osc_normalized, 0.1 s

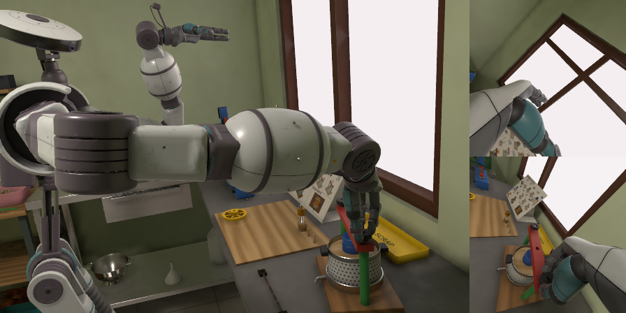R 640 -620 219, 0 0 -100, 86 50 0, 25, tips 22 35 153, 34 79 154, 9 83 155. L 610 95 720, 71 -69 -17, -69 -72 3, 119, tips 21 14 152, 30 -130 154, 6 -130 154. Base. Camera 109 -1245 631, 35 90 -26, 92 -38 -11

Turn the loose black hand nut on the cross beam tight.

[0.000, 0.000, 0.000, -0.005, -0.001, -0.182, 0.82, 0.000, 0.000, 0.000, 0.000, 0.000, 0.000, 0.000, 0.000, 0.000, 0.000, 0.000, 0.000, 0.000, 0.000, 0.000, -1.00, 0.000, 0.000, 0.000, 0.000, 0.000, 0.000, 0.000, 0.000, 0.000, 0.000, 0.000, 0.000]
